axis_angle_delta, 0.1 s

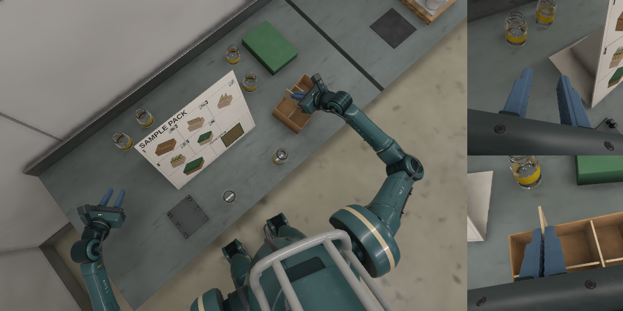R 545 -386 140, 66 23 -71, 34 -94 2, 2. L 527 348 207, 66 -46 -59, -57 -82 1, 30. Base. Camera 270 49 1121, 18 -11 -98, -50 -87 0

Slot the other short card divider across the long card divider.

right position: -0.5 -0.1 -0.4; rotation: 0.26 -0.97 0.00 3.5; gripper: 0.0
left position: 0.0 0.0 0.0
base: 0.0 0.0 0.0
